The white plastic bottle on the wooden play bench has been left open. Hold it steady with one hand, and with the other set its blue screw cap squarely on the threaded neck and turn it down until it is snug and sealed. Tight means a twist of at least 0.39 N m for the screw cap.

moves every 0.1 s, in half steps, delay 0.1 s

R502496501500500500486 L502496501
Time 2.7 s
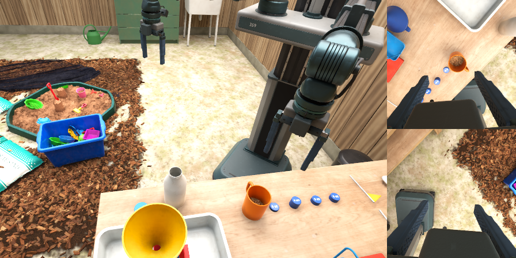C541 R465605471500600500417500556080e487542483 L561605343500600500417500556080e575542365

R501496482496496502500 L496496502495508504500
R502496454489490507500 L485494505487520511500
R501494424481482512500 L473492510477532519500
R500490400475476515500 L465484512472542527500
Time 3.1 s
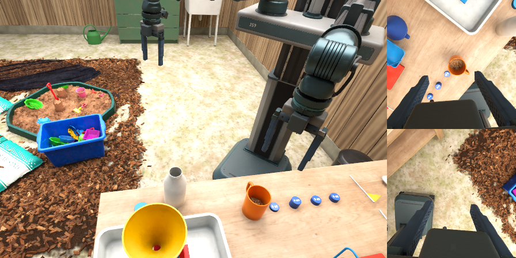C541 R465604465497600495415500552066e488542481 L559604344495600494422500563080e576542368

R500486383470472515500 L461478511470548534500
R500480379468472514500 L458470512472550535500
R501476382467472513500 L458462512476550537500
R500472383468472511500 L457454514480550541500
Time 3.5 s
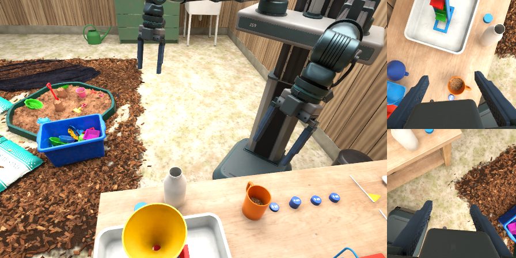C541 R465602441490596474406500535066e491542472 L550600346469593481448500585080e583542379

R500470383467472508500 L457448514483550544500
R500464383465472507500 L457442514486550543500
R501462386466472505500 L457436514490550543500
R501458389467474504500 L457430516494550545500
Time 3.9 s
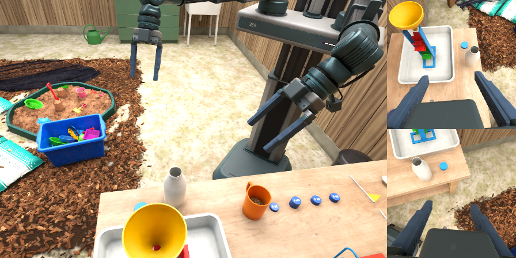C541 R465596416493587451401500515066e489541463 L541590348437577488481500598080e592541379

R501456389466474503500 L457422516500550547500
R501452389467474501500 L457416516503552546500
R502450392468474499500 L458412515507552546500
R501446393469474498500 L459408517511550544500
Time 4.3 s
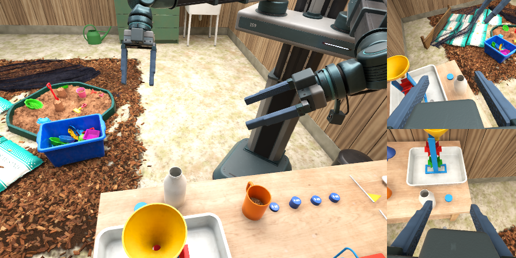C541 R465588393503573432400500496066e483542453 L532575351417553515518500598080e596542367

R501444393467474497500 L461406519515550544500
R502442396468474495500 L461402519519550542500
R503448413473478495500 L467414515519544535500
R503460437480486495500 L477436512515532525500
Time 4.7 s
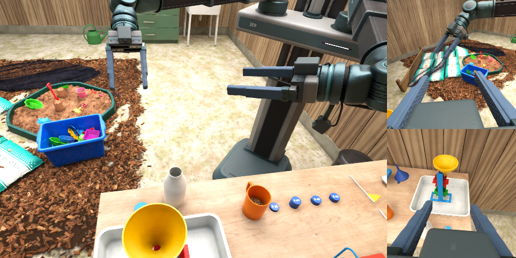C541 R464577371519557420403500477066e473541439 L523557354416524549551500586080e589541349

R503474467488492497500 L489460510510520515500
R503484488 L498478508
hold
hold
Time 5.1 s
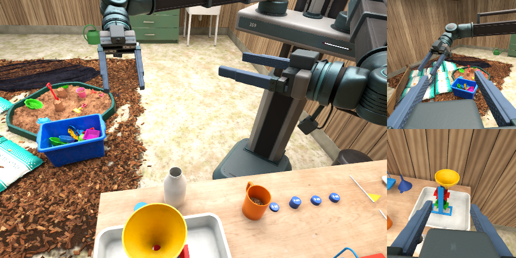C541 R465574364524551417404500472066e469541432 L521551355421514560561500579080e582541341

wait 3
R502500504 L502500501
R502506504 L502506501
R502512501e497516498 L502512501e499516497
R502518501e498522496 L502518501e498522499
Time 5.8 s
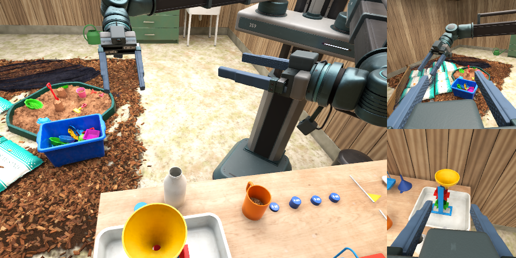C541 R465575364524550417404500472066e469543432 L521551355421513560561500580080e582543341

R502526501e498530496 L502526501e498530499
R501534503e497538498 L501534503e498538499
R502540501e497542498 L501540503e498542499
R502544501e498546496 L501544503e498546499
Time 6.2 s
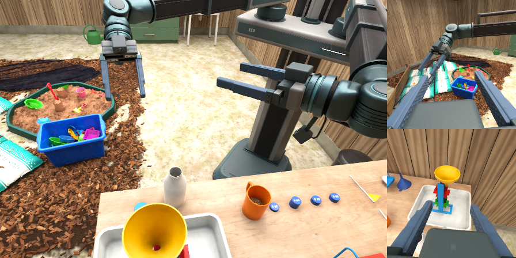C541 R465581364524550417404500472066e469548432 L521557355421513560561500580080e582548341

R502550501e499546495 L503550502e498546499
R501556503e499546495 L503556502e498546499
R502552504e499546495 L502554501e498546499
R503550502e498546496 L502548501e498546499
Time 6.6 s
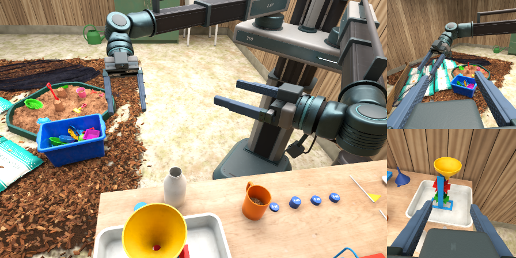C541 R464591364523552418404500472066e469558432 L521568355421515560561500580080e582558341

R502546501e498546496 L501544503e498546499
R502548501e498546496 L502546501e498546499
R501546503e497546498 L502546501e498546499
R502546501e497546498 L502546501e498546499
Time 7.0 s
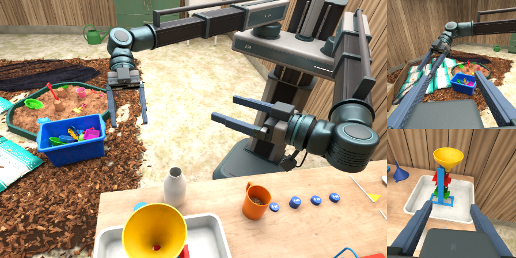C541 R465601364523552418404500472066e469568432 L521578355421515560561500580080e582568341

R502546501e498546496 L502546504e500546500
R502548501e498546496 L501548503e498546499
R501548503e498546496 L502548501e498546499
R501548503e498546496 L502548501e499546497
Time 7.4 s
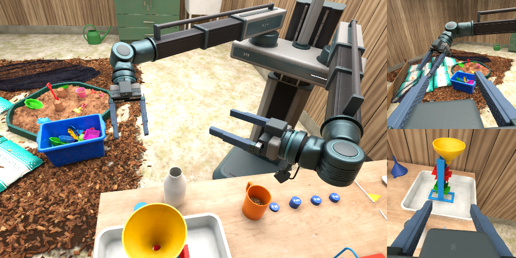C541 R465611364523552418404500472066e469578432 L521588356421515560561500580080e582578342

R502548501e498546496 L503548502e498546499
R502548501e498546496 L502548501e498546499
R502546501e498546496 L502544501e498546499
R501546503e498546499 L502546501e498546499
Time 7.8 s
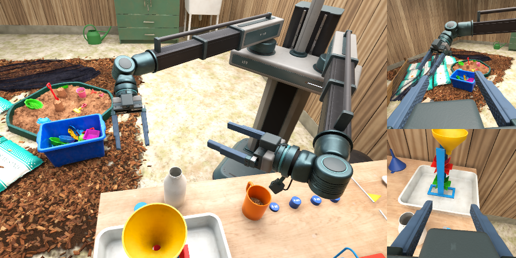C541 R465621364523552418404500472066e469588432 L521598355421515560561500580080e582588341

R501548503e498546496 L501548503e498546499
R502548501e498546496 L501548503e498546499
R502548501e498546496 L502548501e498546499
R502548501e498546496 L502546501e499546497
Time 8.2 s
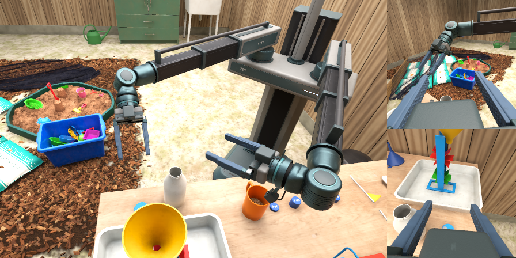C541 R465631364523552418404500472066e469598432 L521608355421515560561500580080e582598341

R502548501e499546497 L502546501e498546499
R502546501e499546497 L501546503e498546499
R502546501e498546499 L502546501e500546500
R501548503e498546499 L502548501e500546500
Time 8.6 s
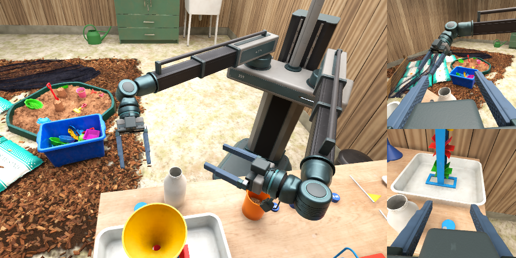C541 R465641364523552418404500472066e469608432 L521618355421515560561500580080e582608341

R501550503e498546496 L502548501e500546500
R502546501e498546499 L501546503e500546500
R502548501e499546497 L501548503e500546500
R502546501e498546499 L502546501e500546500
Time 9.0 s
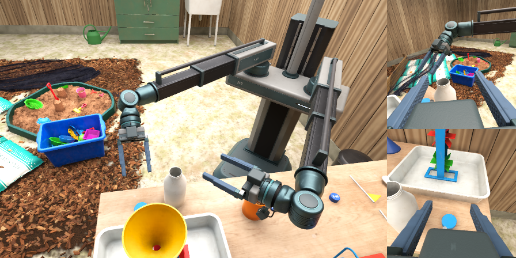C541 R465651364523552418404500472066e469618432 L521628355421515560561500580080e582618341

R502548501e498546496 L502548501e500546500
R502546501e498546499 L502546501e500546500
R501548503e498546499 L502546501e500546500
R501544503e498546499 L502544501e500546500
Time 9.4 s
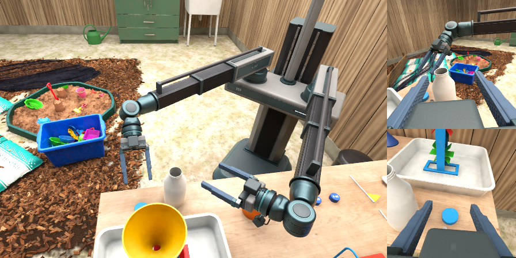C541 R465661364523552418404500472066e469628432 L521638355421515560561500580080e582628341

R502540501e497546501 L502540501e500546500
R502534501e497544501 L502534501e501544498
R502526501e497534501 L502526501e500534500
R501516503e498522499 L502518504e500522500
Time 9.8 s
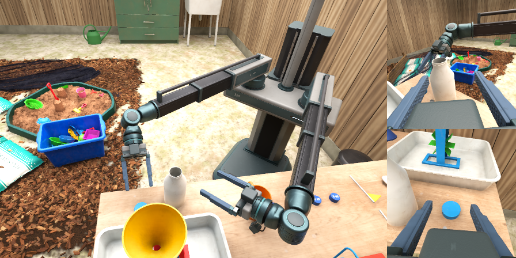C541 R465670364524551417404500472066e469638432 L521647355421514560561500580080e582638341

R502508501e497512498 L502508504e500512500
L502502501
hold
hold
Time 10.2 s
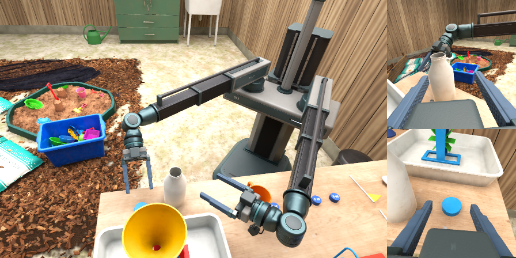C541 R465674364524550417404500472066e469642432 L521651356421513560561500580080e582642341

hold
R499498502 L501498503
R499510502e497514498 L501510503e498514499
R502526501e498530499 L501526503e498530499
R502538501e498542499 L502538501e499542497
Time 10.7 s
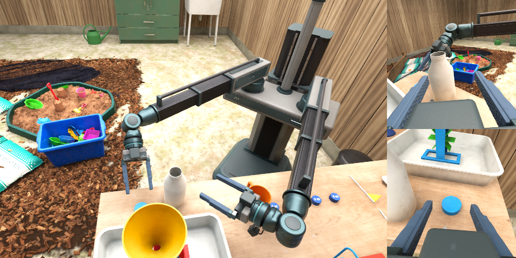C541 R465675364524550417404500472066e468642432 L521652356421514560561500580080e582642341

R502534501e498538499 L502534501e499538497
R501520503e498524499 L502520501e499524497
R502504501
hold
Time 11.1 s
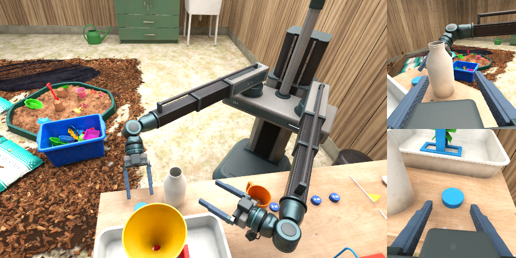C541 R465682364524550417404500472066e469650432 L521659356421513560561500580080e582650341

hold
hold
R504504481504500500494
R508512463510500503500
R512516453510500503500
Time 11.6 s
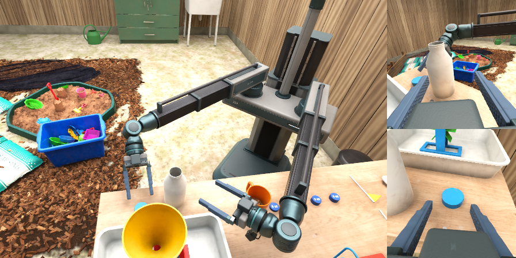C541 R465682363524551417404500472066e469650431 L521659356421513560561500580080e582650341

R512512456508500502500
R511506467506500501460
R509502477503500502460
R506498490502500501460
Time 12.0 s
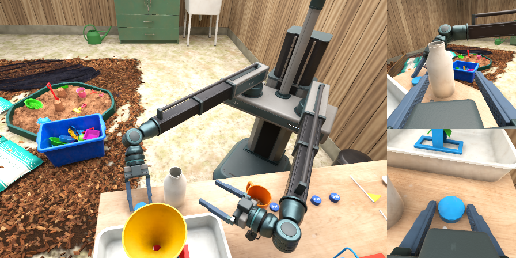C541 R467686354523557421404500472049e470650421 L521659356421513560561500580080e582650341

hold
R500498500
hold
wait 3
R502494501 L500494500
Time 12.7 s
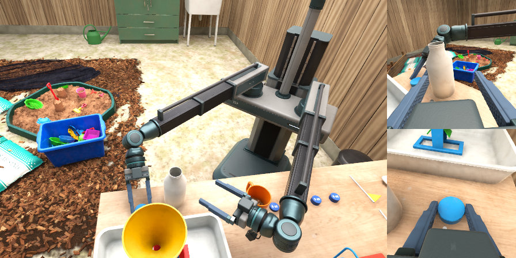C541 R467686352523557421404500472048e471650419 L521659356421513560561500580080e582650341

R502486501e499488497 L500484500e498488499
R502472501e498474496 L501470503e500474500
R501456503e497462498 L502456504e500462500
R501444503e496456502 L501444503e500456500
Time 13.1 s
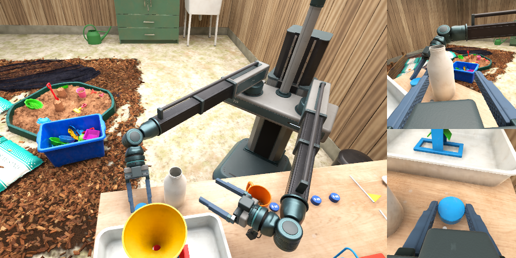C541 R468683352523557421404500472048e471647419 L521655355421513560561500580080e582647341

R501434503e495452504 L502434501e499452497
R501434503e496454502 L502436501e499454497
R502442501e497454501 L502444501e499454497
R500442500e497454498 L502444501e498454499
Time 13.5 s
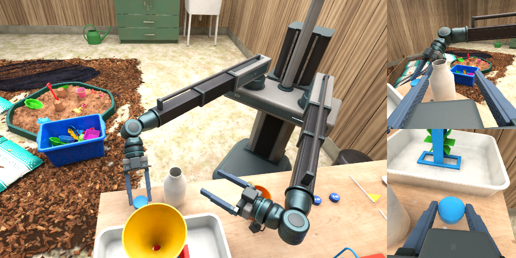C541 R467672352523556420404500472048e471638420 L521644355421512560561500580080e582638341

R500444500e498454496 L502446501e498454499
R502442501e498454499 L501444503e498454499
R502444501e498454499 L501444503e498454499
R502442501e498454499 L501442503e498454499
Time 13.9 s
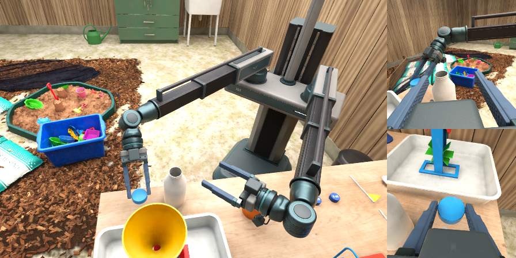C541 R467662352523556420404500472048e471628420 L521634356421512560561500580080e582628341

R502444501e498454499 L502444501e499454497
R502444501e498454499 L502446501e499454497
R502448501e498454496 L502450501e499454497
R501460503e499458495 L502460501e498458499
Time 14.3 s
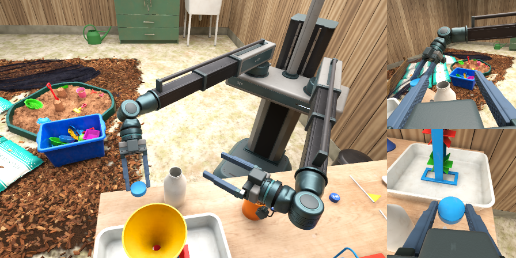C541 R467652352523556420404500472048e471618419 L521625356421512560561500580080e582618341

R501476503e499476495 L502476501e498476499
hold
hold
R513492510498486499500 L492524502492500490500
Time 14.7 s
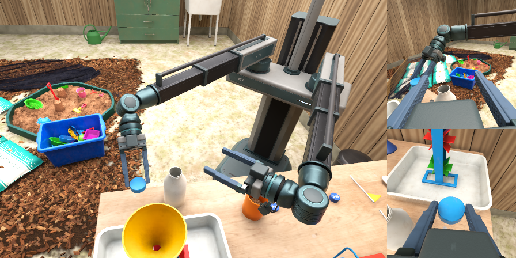C541 R467648352523557421404500472048e471612419 L521621355421513560561500580080e582612341

R527488521497470498500 L483552501485502479500
R539484533495456497500 L471580501475504468500
R547482538493448496500 L465596500470506461500
R551480540493442496500 L463604499465506458500
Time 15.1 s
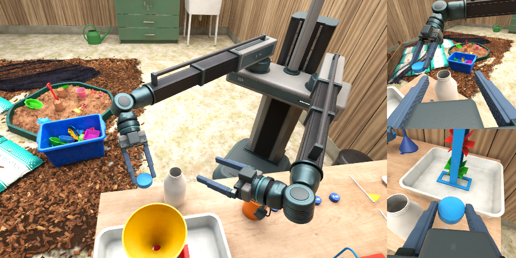C541 R473647357541555427413500451048e467612420 L517634355426534558562500578080e577612342

R550480542493442496500 L463606499461506456500
R551480543494442494500 L463602499460504455500
R550480542496444495500 L465590500461504456500
R539484533496456495500 L473564498469504465500
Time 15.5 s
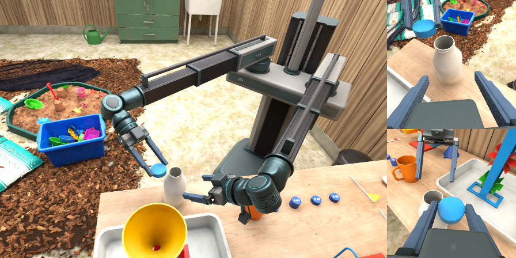C541 R483644365569550447439500421048e459612416 L508655355444568548565500576080e560612346

R526486523498470496500 L483540497479502476500
R514490511501484498500 L494516499488500488500
R507494504 L499502502
hold
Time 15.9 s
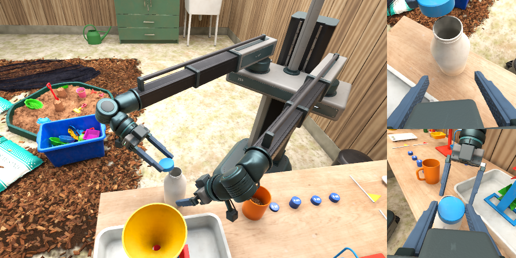C541 R488643369579548461456500410048e457612411 L505663354456581539566500575080e549612351

hold
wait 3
L503494502
hold
hold
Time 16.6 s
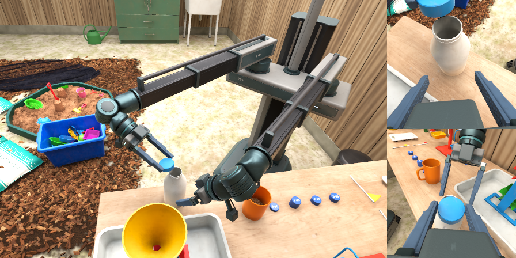C541 R488643369579548461455500411048e457612411 L505663355456581539566501575080e549612351

hold
L490496513499500497500
L478498524
L468500534498502496500
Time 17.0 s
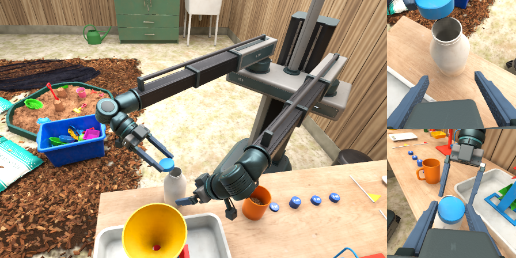C541 R488643369578548461455500411048e457612411 L504663356456581539566500575080e548612352

L467502536497502498500
L466502533497500498500
R504494500 L471500529498500499500
R519496495 L477498523498500499500
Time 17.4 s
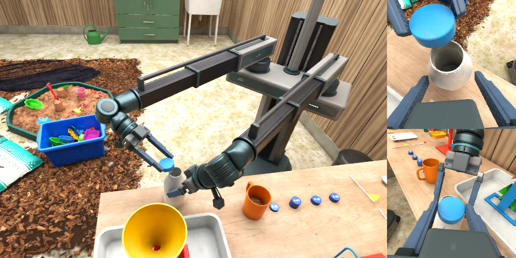C541 R488643369578548461455500411048e457612411 L497664363459583537567500574080e541612359

R535498488501500503500 L485498517
R540500487 L491496511
R532498489
R517496494
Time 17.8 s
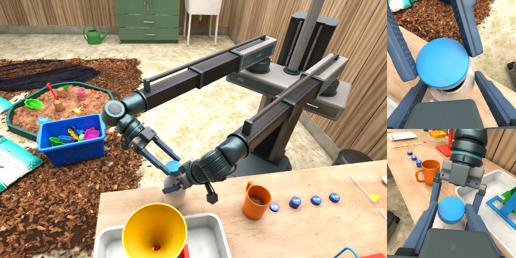C541 R494643367578549461455500410048e462612409 L493665366459584536567500574080e537612362

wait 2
L502494501500500500460
L502494501500500500460
L502494501500500500460
R502496501
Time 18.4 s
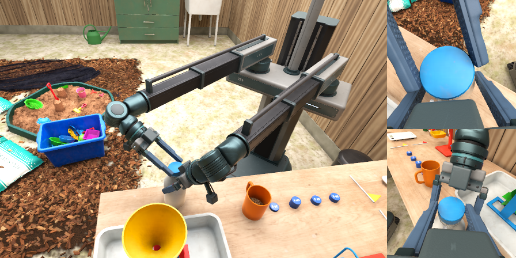C541 R495643366578549461455500411048e464612408 L493665366459583537567500574080e537612362

L502496501500500500490
L502496501500500500490
L502496501500500500490
L502496501500500500490
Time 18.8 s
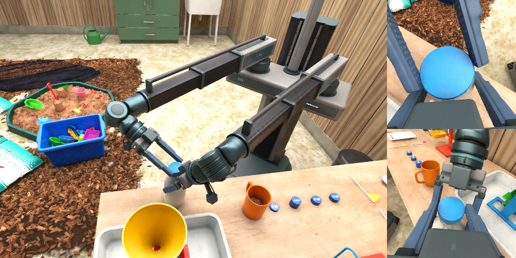C541 R495644366578549461455500411048e464612408 L493665366459584537567500574073e537612362

hold
hold
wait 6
R504496500
R505498499501500503500
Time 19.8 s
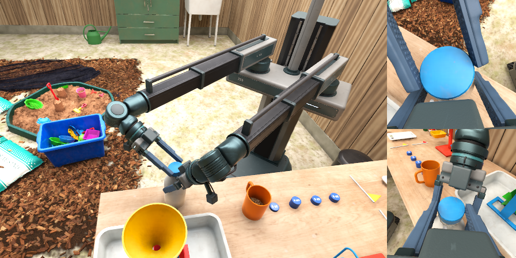C541 R495644366578549461455500411048e464612408 L493665366459583537567500574073e537612362

R505502499502500504500
R503506499501500505500
R502508501503500507500
R503510502505500508500
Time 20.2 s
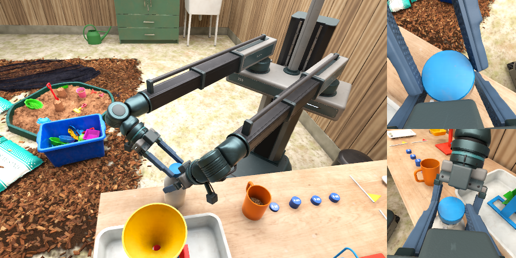C541 R496645366577551462455500411048e465612408 L493665366459583537567500574073e537612362

R503512502505500508500
R502512501504500509500
hold
hold
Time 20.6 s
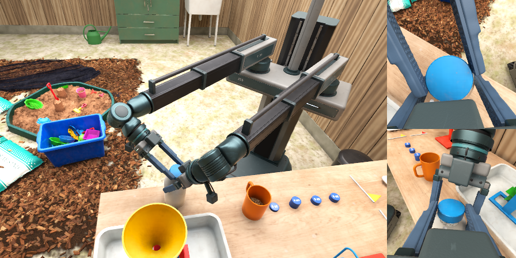C541 R496647366574556463455500411048e467612407 L493665366459584536567501574073e537612363

L502494501
hold
hold
R499492502499502497500
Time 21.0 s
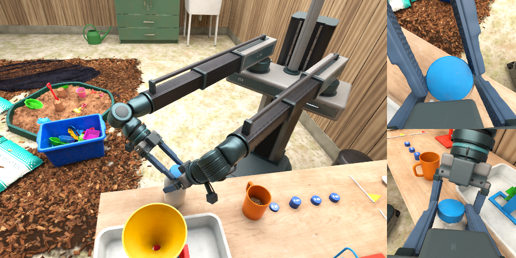C541 R496647366574556463455500410048e467612407 L493665366459584536567500574073e536612362

R498482503497502493500
R501474503496500491500
R501474503496500491500
R502482501497500493500
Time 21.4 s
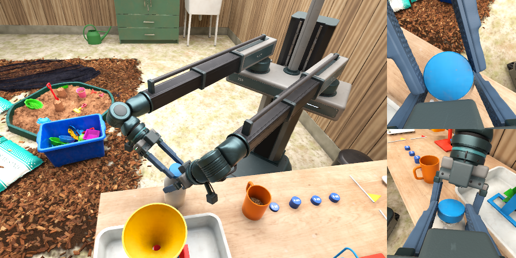C541 R496645366576552461455500411048e466612408 L493665366459583537567500574073e537612362

hold
hold
R502494501
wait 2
R498496503
R495496504
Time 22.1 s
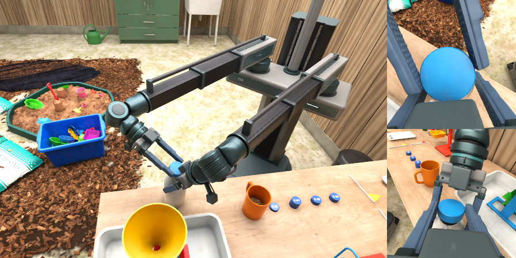C541 R496644366578549461455500411048e465612408 L493665366459583537567500574073e537612362

R495498504501500503500
R498502503502500504500
R498504503501500505500
R498508503503500507500
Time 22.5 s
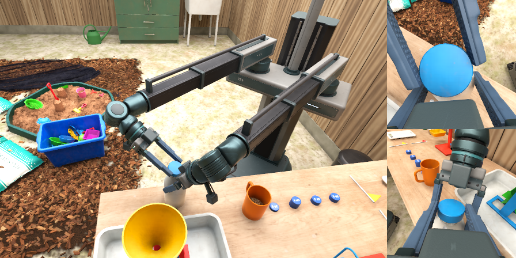C541 R495644366577550461455500411048e464612409 L493665366459583537567500574073e537612362

R499508502503500507500
R501506503503500507500
R502504501
hold
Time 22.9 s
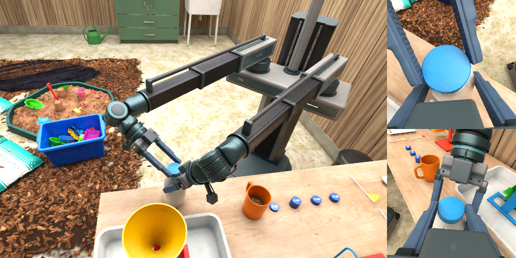C541 R494646367576553462455500411048e464612408 L493665366459583537567500574073e537612362

hold
R503498499
hold
R505496499500500500500
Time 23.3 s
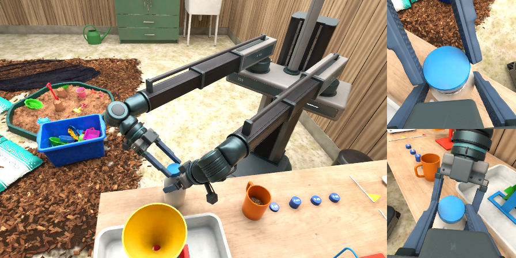C541 R494646367575554462455500411048e465612408 L493665366459583537567500574073e537612362

R505494499
R508494498
hold
R504498500501500503500
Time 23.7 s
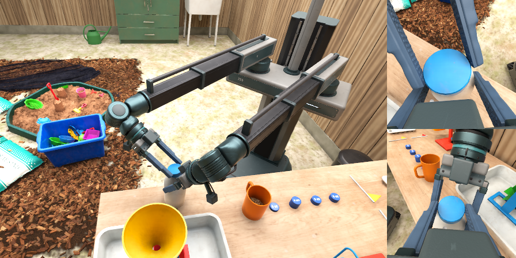C541 R495646367575554462455500411048e465612408 L493665366459583537567500574073e537612362

R502502501
R502502501502500504500
R502502501502500504500
R502502501502500504500
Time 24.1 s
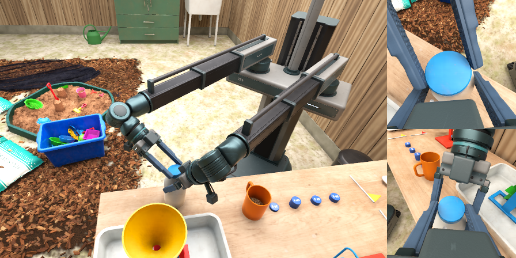C541 R495647367574555463455500411048e466612408 L493665366459583537567500574073e537612362

R502502501
R502500501501500503500
hold
hold
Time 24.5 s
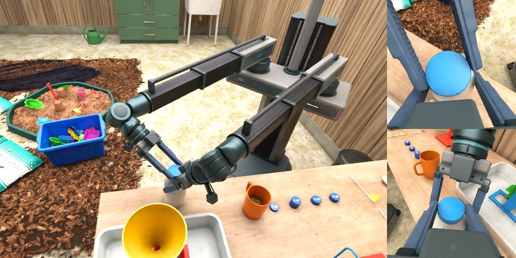C541 R495648366574556463455500411047e466612407 L493665366459583537567500574072e537612362

R502498501501514503500
R500496500501530503500
R501496503499544502500
R499496502500552500500
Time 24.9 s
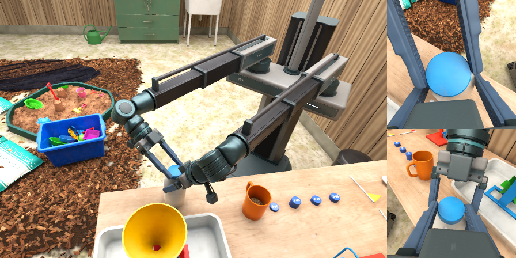C541 R495648366568557454444500417047e469612412 L493665366459583537567501574072e537612362

R500498500500554500500
R500498500500554500500
R500498500499552502500
R499498502499554502500
